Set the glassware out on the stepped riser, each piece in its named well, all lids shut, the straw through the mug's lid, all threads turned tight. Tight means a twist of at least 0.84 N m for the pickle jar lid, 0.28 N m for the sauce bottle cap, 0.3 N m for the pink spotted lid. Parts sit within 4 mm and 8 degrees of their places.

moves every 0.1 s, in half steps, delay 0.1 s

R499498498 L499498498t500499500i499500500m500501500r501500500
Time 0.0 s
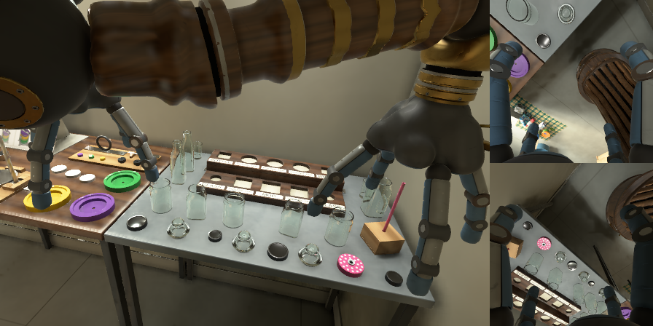C528 R562560328500600500402500518196t500390679i609500679m500609679r391500679e463506298 L440561356500600500598500482196t500610679i610500679m500390679r390500679e343505320

R495492497500508500500t500506500i494500500m500494500r506500500 Lt500494500i494500500m500506500r506500500
R488482496500522500500t500512500i489500500m500489500r511500500 L499496498t500488500i488500500m500512500r512500500
R484476495500532500500t500511500i489500500m500489500r511500500 Lt500489500i489500500m500512500r512500500
R482472496500536500500t500508500i489500500m500489500r511500500e475474532 Lt500492500i489500500m500511500r511500500
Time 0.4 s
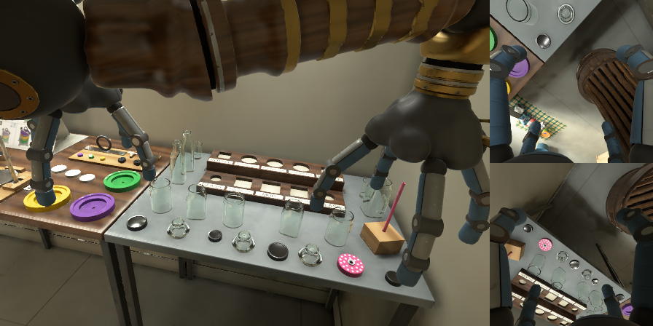C528 R560558328500600500404500529182t500400679i601500679m500601679r399500679e462505299 L440560356500600500598500482181t500600679i600500679m500400679r400500679e343505320

R481472494500538500500t500506500i489500500m500489500r511500500e475470534 Lt500495500i489500500m500511500r511500500
R482472496500538500500t500505500i489500500m500489500r511500500e477470533 Lt500495500i489500500m500511500r511500500
R482472496500536500500t500506500i489500500m500489500r511500500e479472530 Lt500494500i489500500m500511500r511500500
R482472496498536501500t500507500i489500500m500489500r511500500e479472530 Lt500493500i489500500m500511500r511500500
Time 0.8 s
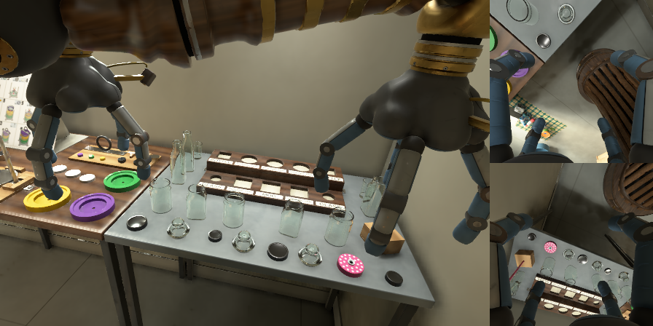C528 R556552327500600500416500555160t500408679i587500679m500587679r413500679e456499305 L440560356500600500598500482159t500592679i587500679m500413679r413500679e343505321

R482472496498536501500t500508500i489500500m500489500r511500500e477456544 Lt500492500i489500500m500511500r511500500
R482472496500536500500t500508500i489500500m500489500r511500500e473438558 Lt500491500i489500500m500511500r511500500
R482472496500536500500t500508500i489500500m500489500r511500500e475442551 Lt500491500i488500500m500512500r512500500
R482474496498536501500t500509500i489500500m500489500r511500500 Lt500491500i488500500m500512500r512500500
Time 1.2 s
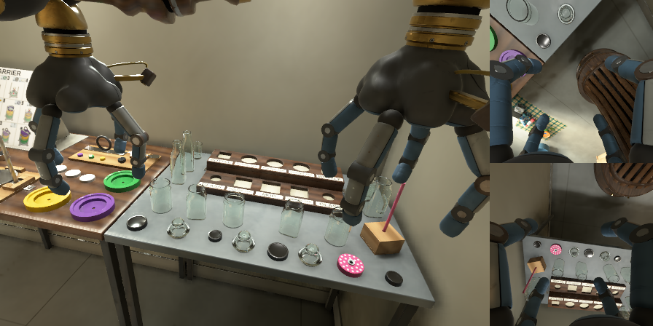C528 R552546327500600501435500576137t500418679i574500679m500574679r426500679e450490315 L440560356500600500598500482136t500582679i574500679m500427679r427500679e343505321

R484472495498536501500t500509500i488500500m500488500r512500500 Lt500491500i488500500m500512500r512500500
R484472495500536500500t500509500i488500500m500488500r512500500 Lt500491500i488500500m500512500r512500500
R483472493500538500500t500510500i488500500m500488500r512500500 Lt500489500i488500500m500512500r512500500
R482472496500538500500t500511500i487500500m500487500r513500500e483460525 Lt500488500i488500500m500512500r512500500
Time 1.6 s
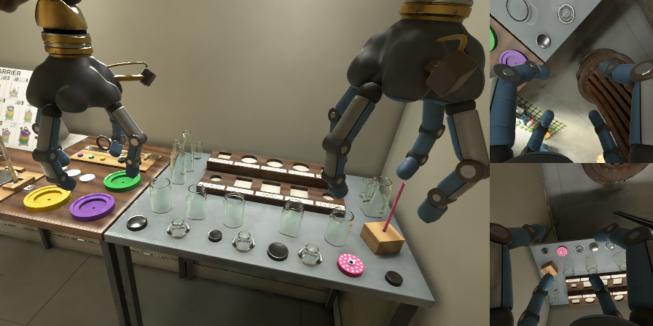C528 R549540326500600500458500591111t500429679i560500679m500560679r440500679e446482320 L440560356500600500598500482110t500570679i559500679m500441679r441500679e343505321

R482474496500534500500t500512500i488500500m500488500r512500500e485460524 Lt500488500i487500500m500513500r513500500
R484476495498532501500t500513500i494500500m500494500r506500500 Lt500487500i487500500m500513500r513500500
R490482495498524501500t500513500i496500500m500496500r504500500 L499498498t500487500i494500500m500506500r506500500
Rt500502499i496500499m500496499r504500499 Lt500487500i494500500m500506500r506500500
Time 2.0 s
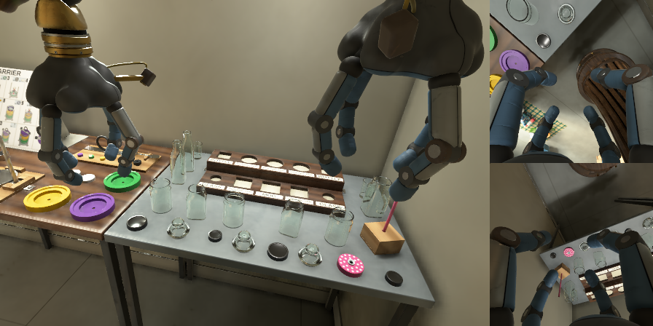C528 R545535325500600500483500599084t500445679i548500679m500548679r452500679e442474325 L440560356500600500598500482078t500554679i544500679m500456679r456500679e343505321

Rt500507498i486500496m500486496r514500496 Lt500491500i498500500m500502500r502500500
Rt500504500i500500499m500500499r500500499 Lt500493498i486500496m500514496r514500496
R499500498t500506499i495500498m500495498r505500498 Lt500497500i498500500m500502500r502500500
Rt500502501i507500502m500507502r493500502 Lt500494499i493500498m500507498r507500498
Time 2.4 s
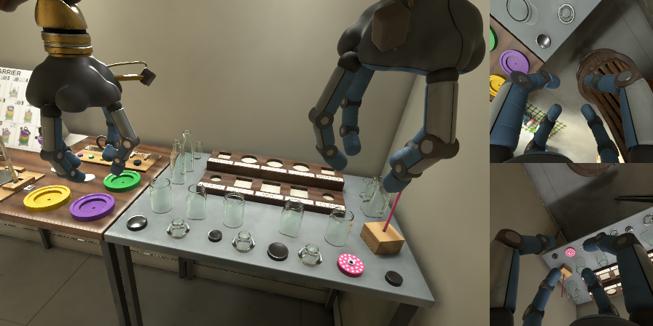C528 R545535325500600500485500599070t500452678i542500677m500542677r458500677e441473326 L440560356500600500598500482058t500542678i536500678m500464678r464500678e343505321

Lt500487496i486500494m500513494r513500494
R499498496 L499498496t500499500i504500501m500496501r496500501
hold
hold
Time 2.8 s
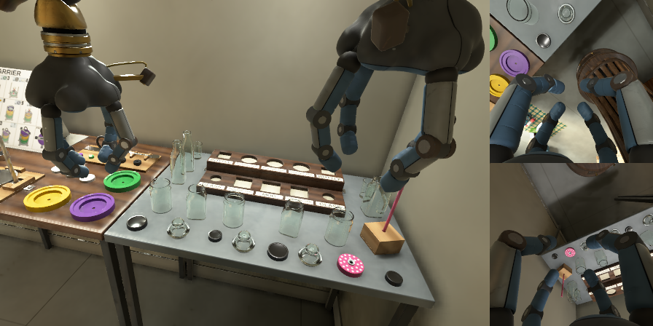C528 R545535325500600500485500599073t500454679i546500679m500546679r454500679e441473325 L440560356500600500598500482042t500533676i528500675m500471675r471500675e343505320

hold
hold
hold
B505497502
B513492504
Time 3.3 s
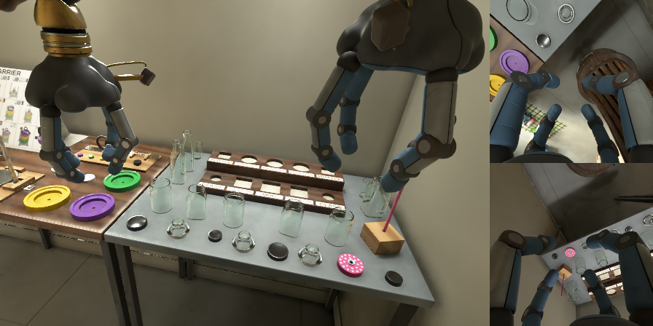C528 R545535325500600500485500599074t500454679i547500679m500547679r453500679e441473325 L440560356500600500598500482059t500539679i539500679m500461679r461500679e343505320

L502500499 B521487507
B529483509
B535479511
B540476512
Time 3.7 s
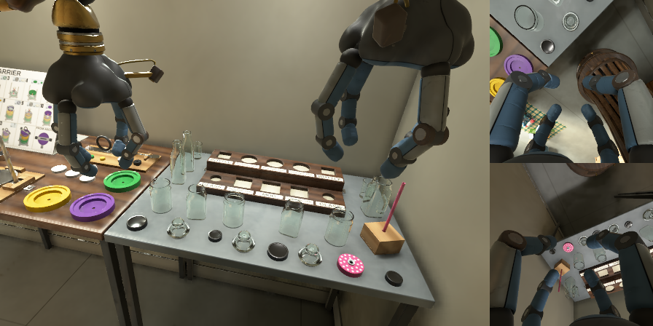C528 R549534335501600500483500599074t500454679i547500679m500547679r453500679e446473333 L443560363500600500599500484059t500539679i540500679m500461679r461500679e348505326

B543474514
B545474514
R498498494 B544474514
B542475513
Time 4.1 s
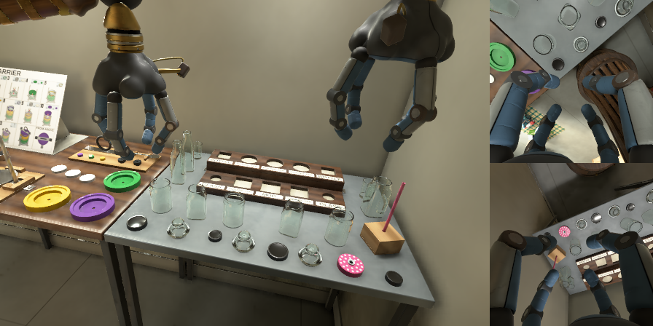C528 R559535356500600500479500598074t500454679i547500679m500547679r453500679e456473350 L453560381500600500599500488059t500539679i540500679m500461679r461500679e358505339

B539477513
B534480511
B527484509
B520488506
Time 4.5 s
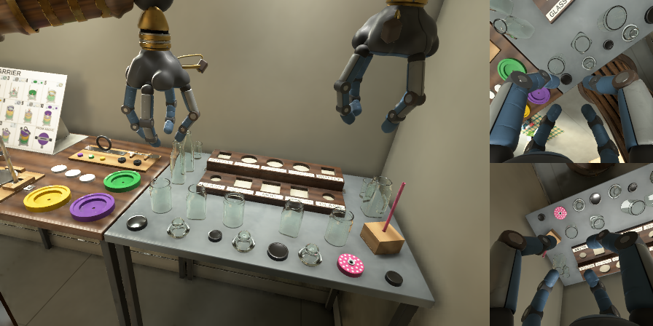C528 R568535377500600500475500597074t500454679i547500679m500547679r453500679e464473367 L460560397500600500600500492059t500539679i540500679m500461679r461500679e367505352

B512493504
hold
hold
hold
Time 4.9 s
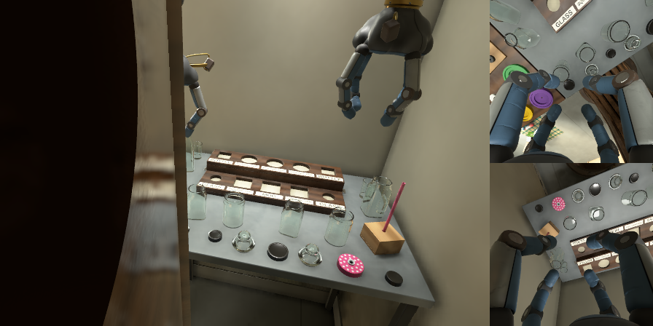C528 R570535384500600500474500597074t500454679i547500679m500547679r453500679e467473372 L463560403500600500600500493059t500539679i540500679m500461679r461500679e370505356

hold
hold
hold
hold
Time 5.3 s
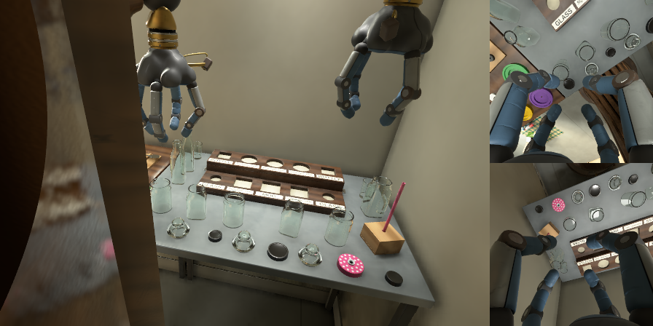C528 R569534383500600500474500597074t500454679i547500679m500547679r453500679e466473372 L462560402500600500600500493059t500539679i540500679m500461679r461500679e370505356

hold
hold
hold
R499500498 L499500498
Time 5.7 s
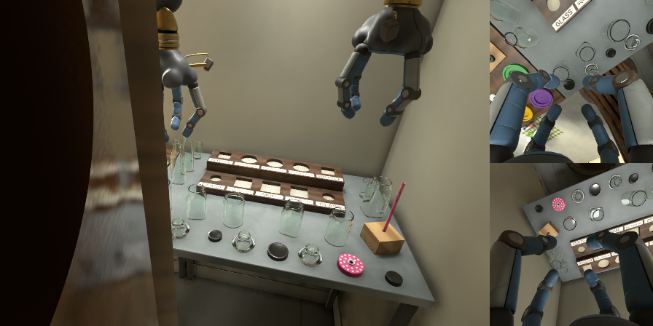C528 R570535383500600500474500597074t500454679i547500679m500547679r453500679e467473372 L462560402500600500600500493059t500539679i540500679m500461679r461500679e370505356

R499510498e501510502 L499510498e501508504
R501524497e501524502 L501524497e501524504
R501536497e503538501 L501536497e503538503
R502546499e502544499 L500546500e503542501
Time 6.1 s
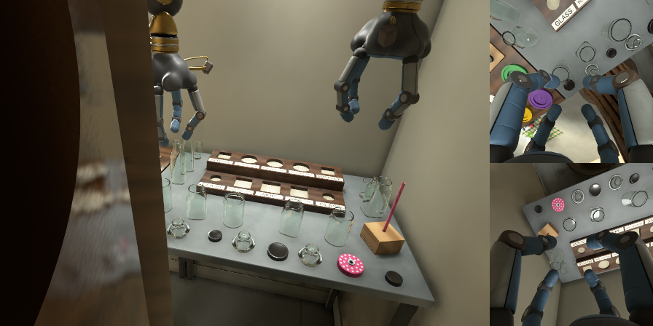C528 R570537383500600500474500597074t500454679i547500679m500547679r453500679e466475372 L462563402500600500600500493059t500539679i540500679m500461679r461500679e370508356

R499552498e501546497 L499552498e501544497
R499546498e499544498 L499546498e502542499
R501540497e500540500 L501538497e501540502
R501536497e501538502 L501536497e501538504
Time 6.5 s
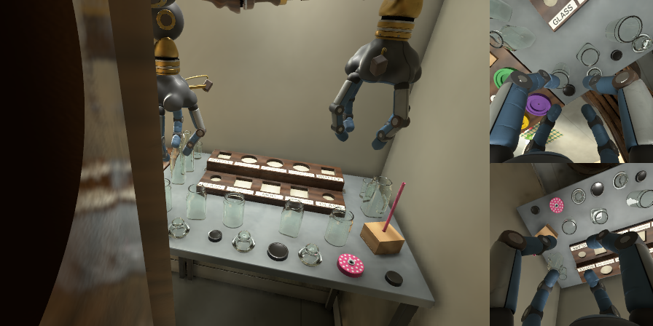C528 R570548384500600500474500597074t500454679i547500679m500547679r453500679e466485372 L462574403500600500600500493059t500539679i540500679m500461679r461500679e370517356

R501538496e501540502 L501540497e501540502
R501540497e500542500 L499540498e501540502
R499538498e501540502 L499538498e501540504
R499538498e501540502 L499538498e501540504
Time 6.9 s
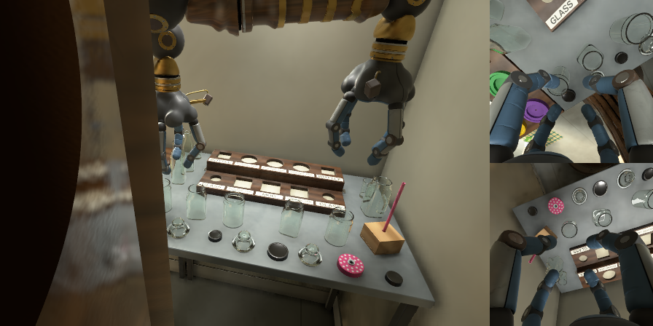C528 R570557383500600500474500597074t500454679i547500679m500547679r453500679e467494372 L462583402500600500600500493059t500539679i540500679m500461679r461500679e370526356

R499536498e501540502 L501534497e501540504
R501524497e501534504 L501524497e501534508
R501510497
hold
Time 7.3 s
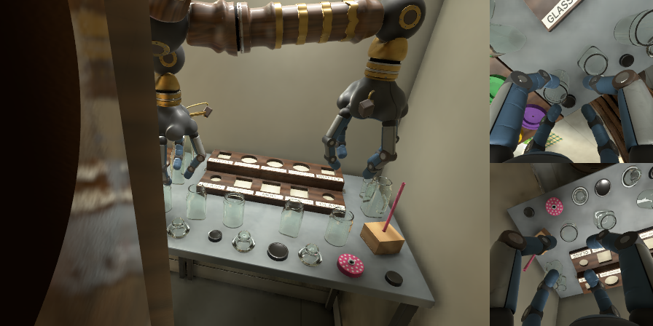C528 R570564383500600500474500597074t500454679i547500679m500547679r453500679e467502372 L462590402500600500600500493059t500539679i540500679m500461679r461500679e370535356

hold
hold
R499500498
R499502498 L496500499
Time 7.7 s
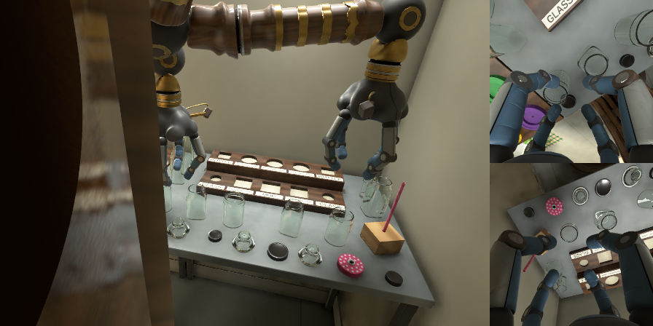C528 R570564383500600500474500597074t500454679i547500679m500547679r453500679e467503372 L462590402500600500600500493059t500539679i540500679m500461679r461500679e370535357

R501518497 L476498504500506500500
R503540497 L453494511500514500500
R503564497 L425490521500520500500e437476502
R504582499 L402488529500526500500e418466502
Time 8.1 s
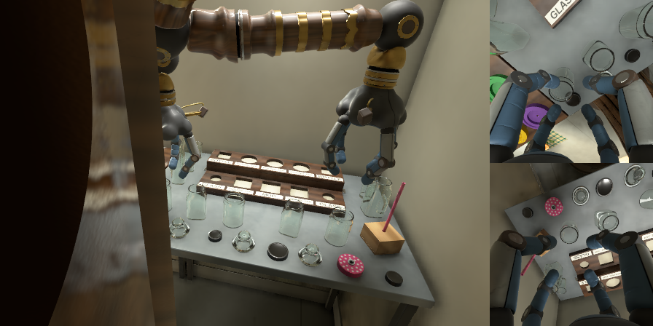C528 R570569383500600500474500597074t500454679i547500679m500547679r453500679e467504371 L457590404500600500599500488059t500539679i540500679m500461679r461500679e366534356

R504590499 L389488533500528500500e413460498
R506586498 L387488534498530501500e414456495
R504566499 L389488533498530501500e418452494
R503546497502502499500 L389486533500530500500e422450493
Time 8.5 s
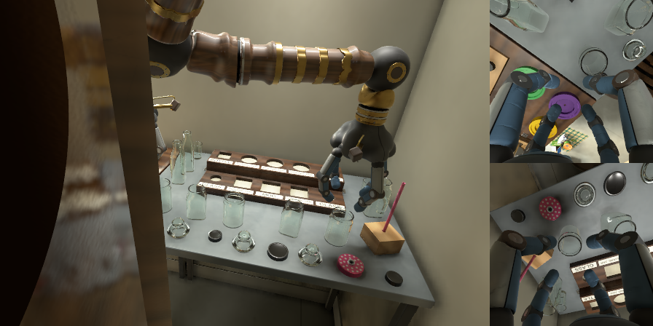C528 R571588384500600499474501597074t500454679i547500679m500547679r453500679e469510367 L434587411500600500595500468059t500539679i540500679m500461679r461500679e347526354

R501524497 L390486531500530500500e425450491
L391486533500530500500e431448489
L389486533501530502500e437448489
L389486533499528503500e441448488
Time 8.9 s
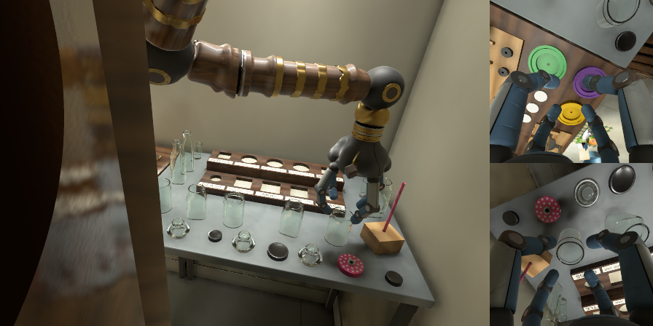C528 R571594383500600500475500597074t500454679i547500679m500547679r453500679e470512366 L410585418501600500584499446059t500539679i540500679m500461679r461500679e330515351

L393488532498528501500e446448489
L400486529500528500500e452450489
L421488522500522500500e465462491
L446492514501514502500
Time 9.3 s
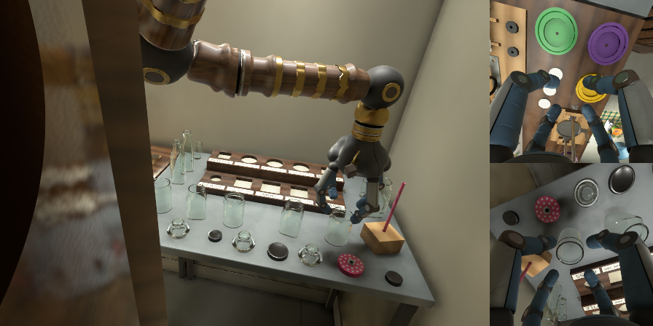C528 R571594384500600500475500597074t500454679i547500679m500547679r453500679e469512366 L386582426500600500571500429059t500539679i540500679m500461679r461500679e317504347

L473496507501508502500
hold
hold
hold
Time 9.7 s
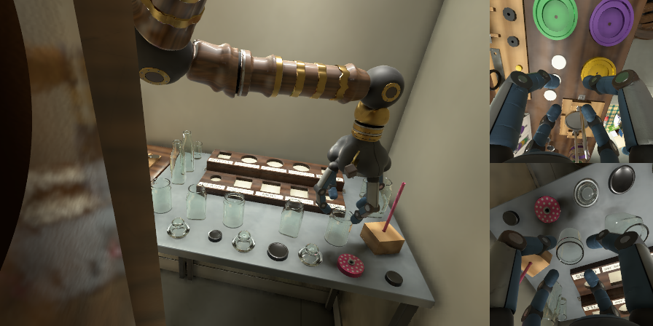C528 R571594383500600500475500597074t500454679i547500679m500547679r453500679e470512366 L378581428500600500565500424059t500539679i540500679m500461679r461500679e314500346

hold
hold
R503500497 L503498497
L506496498
R504500499
